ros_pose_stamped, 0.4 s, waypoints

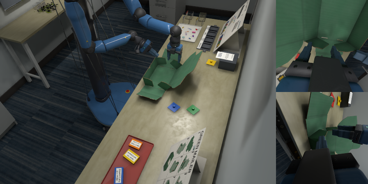R 461 52 906, 81 5 -58, 58 11 81, 0. L 596 47 910, -1 0 -100, -100 1 1, 66. Base. Camera 997 -1136 1923, -36 58 -73, 89 44 -8
right_pose: {position: {x: 0.4613, y: 0.0519, z: 0.9065}, orientation: {x: 0.586, y: 0.670, z: 0.322, w: 0.322}}
right_gripper: {position: 0.0000}
left_pose: {position: {x: 0.5958, y: 0.0471, z: 0.9103}, orientation: {x: 0.703, y: -0.711, z: -0.003, w: 0.005}}
left_gripper: {position: 0.0661}
base: {forward: 0.0000, left: 0.0000, turn_left: 0.000}

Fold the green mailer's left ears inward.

right_pose: {position: {x: 0.4797, y: 0.0475, z: 0.9007}, orientation: {x: 0.496, y: 0.632, z: 0.438, w: 0.402}}
right_gripper: {position: 0.0002}
left_pose: {position: {x: 0.5669, y: 0.0466, z: 0.9056}, orientation: {x: 0.701, y: -0.712, z: -0.026, w: 0.027}}
left_gripper: {position: 0.0579}
base: {forward: 0.0000, left: -0.0001, turn_left: 0.000}
